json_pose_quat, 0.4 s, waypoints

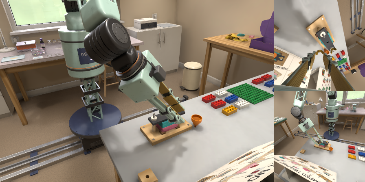R 1015 97 129, 12 61 -78, -73 59 35, 37. Camera 1393 -244 500, -78 39 -49, 46 89 -3
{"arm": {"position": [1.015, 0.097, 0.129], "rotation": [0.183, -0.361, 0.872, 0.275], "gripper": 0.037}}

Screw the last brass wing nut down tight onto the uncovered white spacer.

{"arm": {"position": [0.985, 0.064, 0.141], "rotation": [0.336, -0.368, 0.756, 0.425], "gripper": 0.029}}
